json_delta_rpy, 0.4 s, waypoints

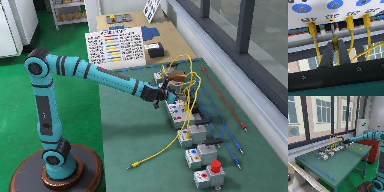R 756 298 104, 63 63 -45, -71 71 0, 13. Base. Camera 1058 -992 1001, -32 77 -55, 94 34 -7

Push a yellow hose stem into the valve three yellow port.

{"arm": {"position": {"x": 0.6, "y": 1.5, "z": -13.0}, "rotation": {"roll": 0.0, "pitch": 0.1, "yaw": 0.5}, "grip": 0.00}, "base": {"forward": 0.0, "left": -0.1, "turn_left": 0.0}}
